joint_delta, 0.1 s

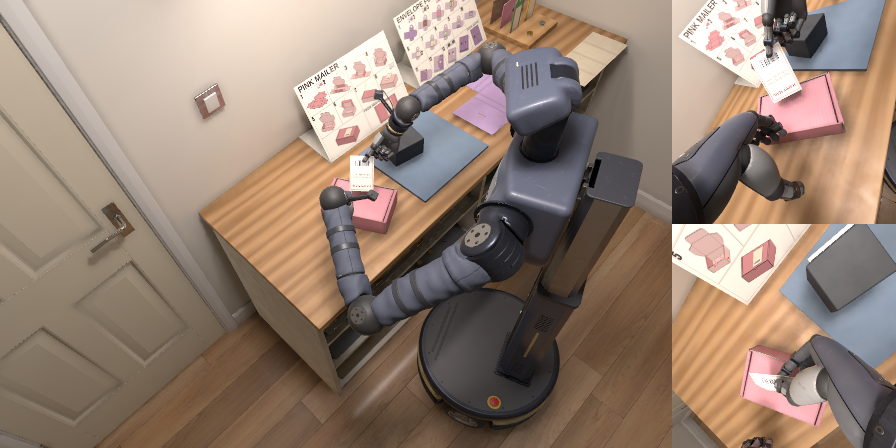R joints 68 53 -82 116 58 -63 172, 538 -132 995, 44 75 -50, 9 -59 -81, 0, tips 15 42 123, 17 53 124, 6 45 63, -10 43 55, -22 42 51. L joints 48 33 -51 102 65 -78 -6, 498 78 962, -13 7 -99, -48 87 12, 72, tips 15 -4 124, 21 -90 125, 4 -90 126, -13 -91 121, -27 -92 108. Torso joints 770. Base. Camera 29 816 2184, 33 -47 -82, -89 -45 -11

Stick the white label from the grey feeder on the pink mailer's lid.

R338423694502420369504500t503509497i501492497m500500500r500500500l500500500 L501500500500501499500501m500500500r500500500l500500500 T499 B500500500
